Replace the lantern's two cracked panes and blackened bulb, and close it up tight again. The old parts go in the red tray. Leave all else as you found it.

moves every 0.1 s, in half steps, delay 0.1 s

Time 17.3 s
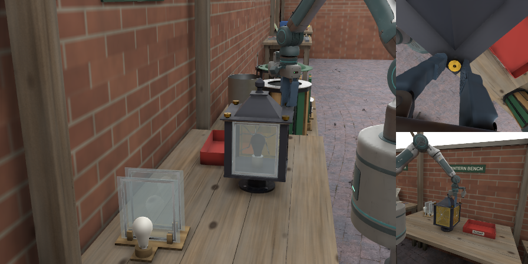C517 R582602656500600500492501600033e616475592

R516498494500622500500
R510496489500606500500
R505496488500582500487
R502496489500546500500
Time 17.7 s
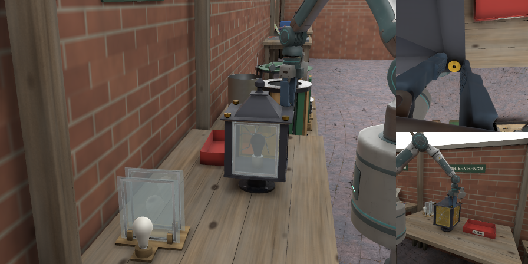C517 R584602655500600500565500576033e617474591

R500498494500518500500
hold
hold
R501498498
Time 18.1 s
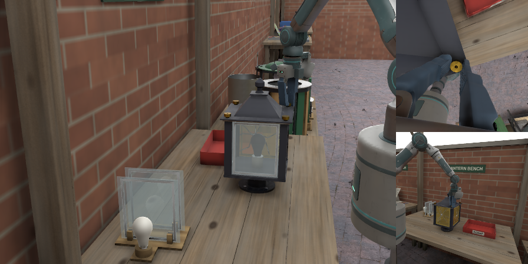C517 R584602654500600500575500566023e617474591

R501498498500500500495
hold
hold
R500498500502472501500
R497500500502438501500
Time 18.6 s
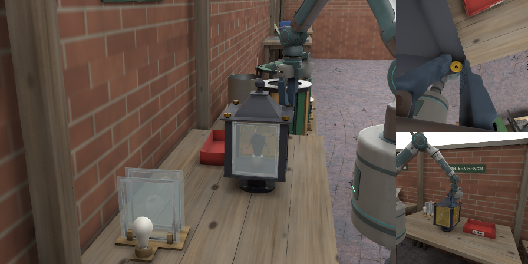C517 R584602654500600500574500567023e617474591

R496500501500406500500
R493498501500388500500
R493498499500378500500
R491498496500374500500
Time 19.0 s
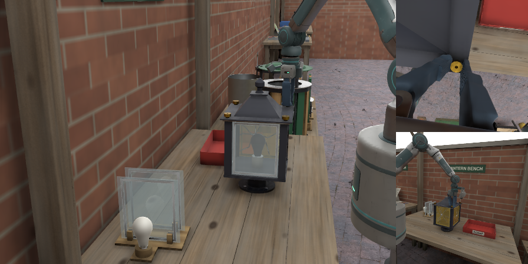C517 R582602655500600500517500599023e616475591

R492498495500374500500
R493498493500374500500
R493498491500374500500
R495498489500374500500
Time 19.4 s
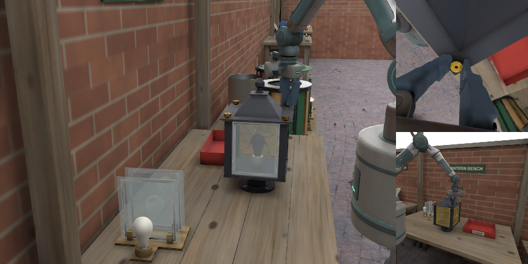C517 R580602654500600500435500576022e615475591

R496498487501374499500
R499498487502374499500
R502498487502374499500
R505498485500376500500
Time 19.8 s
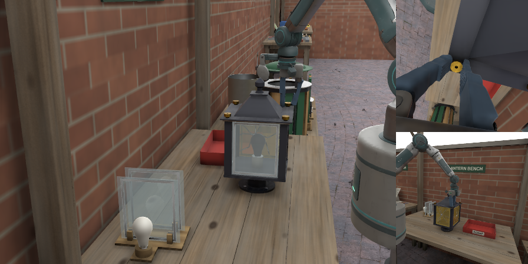C517 R579602652500600500400500499022e614474590

R508498487500376500500
R508498488501374498500
R511498490501374498500
R511498491501376499500
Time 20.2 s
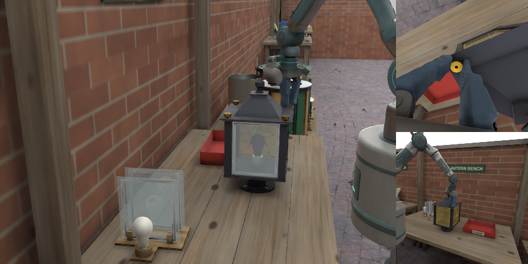C517 R580602650500600500437500422022e615473589

R513498494502376499500
R514498497502374499500
R514498500502374498500
R514498501502376498500
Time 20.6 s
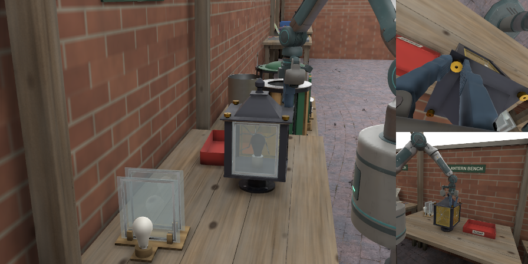C517 R582602650499600499508499400022e616473588

R511498503502376499500
R510498506503376499500
R509498508503376500500
R506498508503378500500
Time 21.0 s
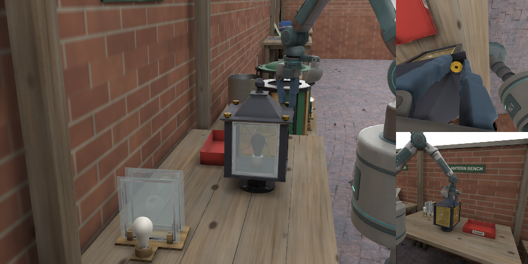C517 R584602651500600499581500442023e617473589

R505498507503394501500
R503498505504418499510
R502498502502452500500
hold
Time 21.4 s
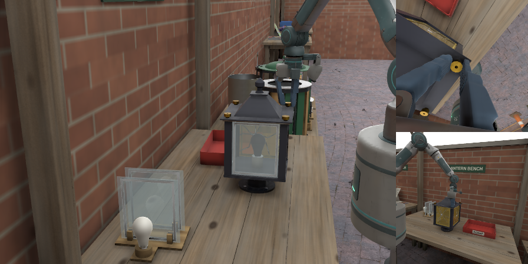C517 R585602653500600500599500517023e617473590

hold
R501498496502506500500
R503498495502530500500
R506496491500560500500
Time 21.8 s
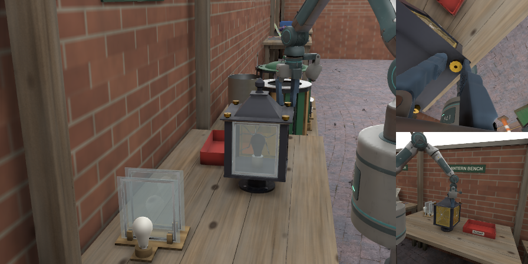C517 R585602653500600500598500517032e617473590

R506496487500592500500
R500496484500612500500
R495498483500622500500
R491498484498624501500
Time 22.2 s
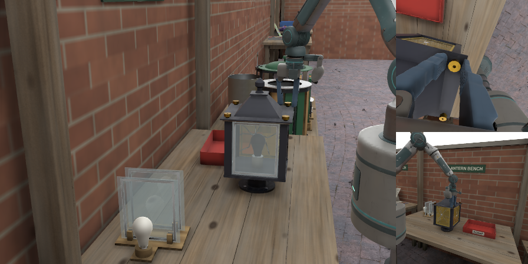C517 R586602651500600500588500453033e617472588

R489498488499624503500
R487496491499624501500
R485496494500624500500
R484498497500624500500
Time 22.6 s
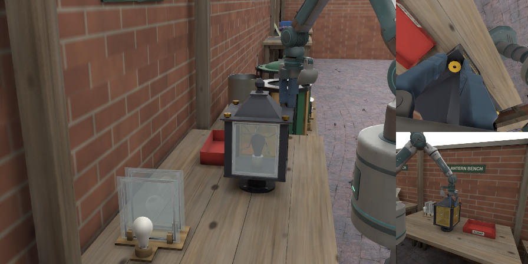C517 R583602649500600500521500402033e616472588

R486498501500626502500
R488498503500626502500
R489496506499624503500
R491496508498624501500
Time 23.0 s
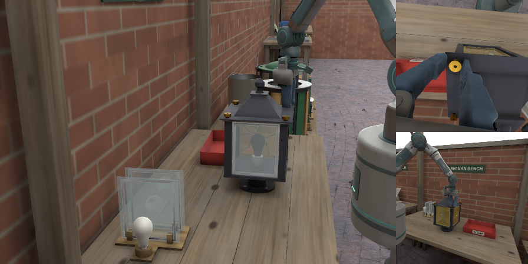C517 R580602649500600500447500415033e615473588

R493496510499624501500
R497498512500624500500
R500498513500624500500
R502498512500624500500
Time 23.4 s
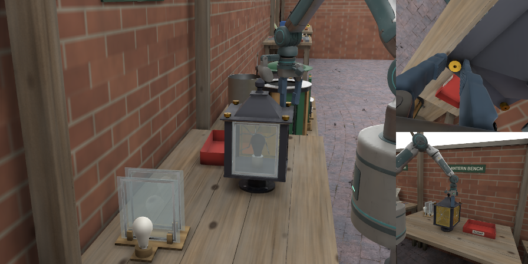C517 R579602652500600500400500496033e614475590

R507498512500626502500
R510496512501626502500
R514496508500624500500
R515496505500624500500
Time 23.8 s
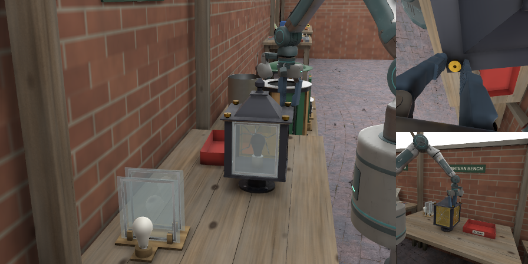C517 R580602655500600500433500574033e615475592

R516498502500624500500
R515498500500624500500
R517498497500624500500
R516496493500622500500
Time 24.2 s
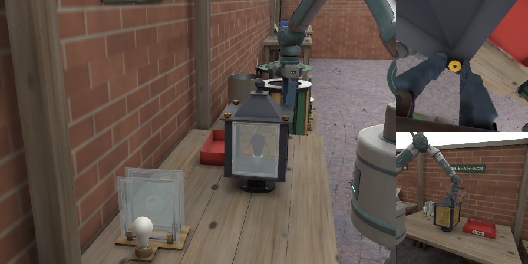C517 R583602656500600499514501599033e616475592

R512496489500606500500
R507496487500582500487
R503498490500546500500
R500498494500518500500
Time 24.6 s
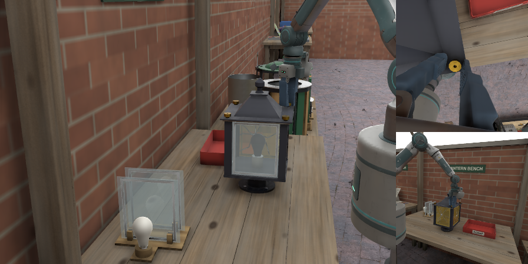C517 R585602655500600500569500572031e617474591

hold
hold
R501496498500498500495
hold
